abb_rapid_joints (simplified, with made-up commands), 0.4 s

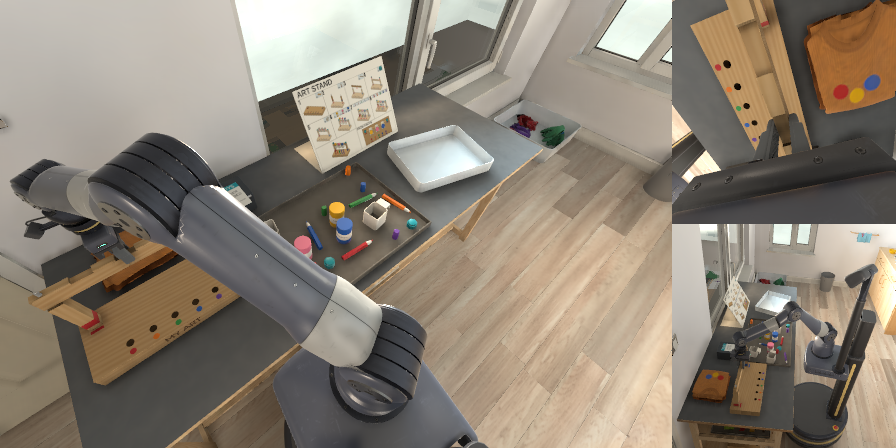R joints -36 56 50 0 74 -62, 547 350 206, 0 0 -100, 99 13 0, 17. Torso joints 527. Base. Camera 4 117 784, 51 -31 -80, -52 -86 0
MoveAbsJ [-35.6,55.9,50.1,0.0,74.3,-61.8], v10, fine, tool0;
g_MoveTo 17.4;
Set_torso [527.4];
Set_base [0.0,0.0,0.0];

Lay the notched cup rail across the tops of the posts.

MoveAbsJ [-35.6,56.0,49.7,-0.1,74.6,-61.9], v10, fine, tool0;
g_MoveTo 27.4;
